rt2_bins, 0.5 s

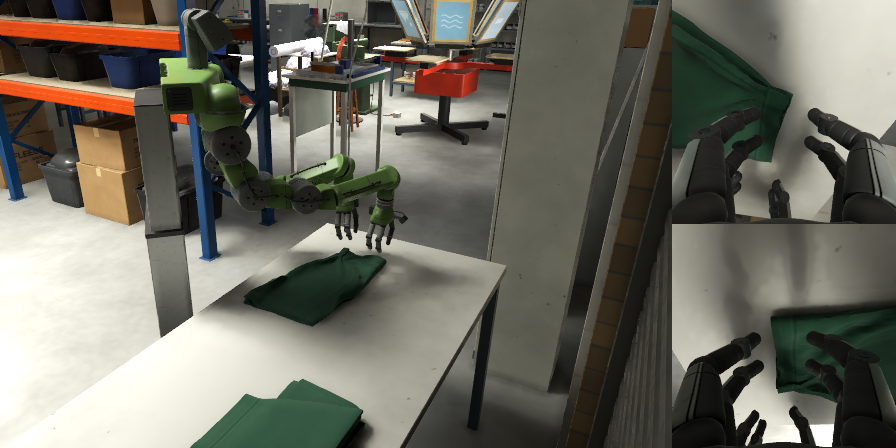R 599 -99 852, -5 8 -100, -75 -67 -2, 50, tips 18 -33 147, 18 33 147, -18 33 146, -18 -33 147. L 518 14 855, 7 -9 -99, 57 82 -3, 52, tips 19 34 147, 18 -34 147, -18 -33 147, -18 34 147. Base. Camera -63 -1720 1702, 27 87 -41, 96 -29 1

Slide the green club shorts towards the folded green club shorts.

0 138 134 115 128 132 135 152 128 128 128 128 128 128 128 128 128 128 128 128 135 117 114 134 128 93 153 128 128 128 128 128 128 128 128 128 128 128 128 128 128 128
